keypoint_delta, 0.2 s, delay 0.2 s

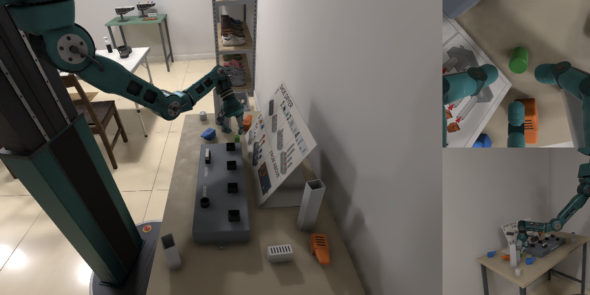R 33 615 901, 15 99 8, -47 0 88, 43, tips 0 -29 152, 26 15 152, -26 15 153. Base. Camera 689, -3 62 78, 100 6 0

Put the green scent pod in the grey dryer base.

R502514500503500496498500504t500500500i500500500m500500500 B500500500
